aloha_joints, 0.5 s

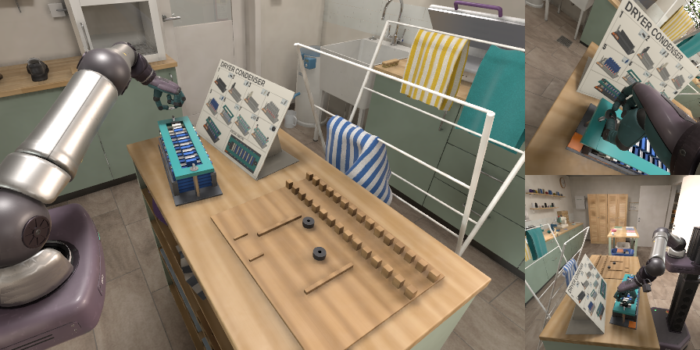R joints -53 69 43 39 -78 78 90, 437 613 147, 0 0 -100, 100 -7 0, 9, tips 18 30 107, 18 62 108, 6 44 64, -10 42 57, -22 41 52. Torso joints 792. Base. Camera 257 -480 639, 35 72 -59, 90 -44 0
[-0.932, 1.210, 0.746, 0.684, -1.360, 1.365, 1.575, 0.09, 0.018, 0.030, 0.107, 0.018, 0.062, 0.108, 0.006, 0.044, 0.064, -0.010, 0.042, 0.057, -0.022, 0.041, 0.052, 0.792, 0.000, 0.000, 0.000]

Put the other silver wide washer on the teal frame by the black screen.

[-0.932, 1.234, 0.732, 0.696, -1.364, 1.338, 1.600, 0.00, 0.017, 0.032, 0.105, 0.019, 0.057, 0.106, 0.006, 0.044, 0.064, -0.010, 0.042, 0.058, -0.021, 0.041, 0.052, 0.792, 0.000, 0.000, 0.000]
